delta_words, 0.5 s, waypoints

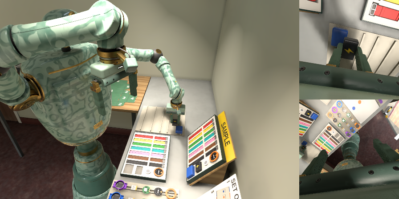R -89 302 458, 3 100 -2, -64 0 -77, 110. L 155 794 959, 1 100 0, -99 1 17, 31. Base. Camera 885, 0 55 84, 100 1 0

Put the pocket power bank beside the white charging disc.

R right 0 L left 112 up 11 near 161 tipaway 0 close 10 B500500500
